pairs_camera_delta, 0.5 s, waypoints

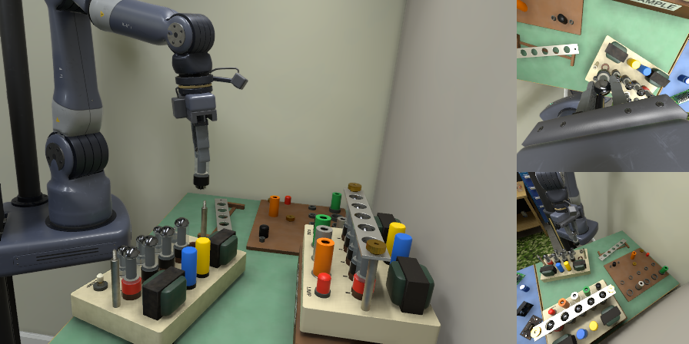R -112 -37 764, 5 94 33, 36 29 -89, 27. Base. Camera 1255, 7 -96 -29

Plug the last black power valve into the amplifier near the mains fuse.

position x=-18 y=+105 z=+25 rotation rx=-0.7 ry=+3.5 rz=+1.0 grip=-26 | base forward=+0 left=+0 turn_left=+0.0
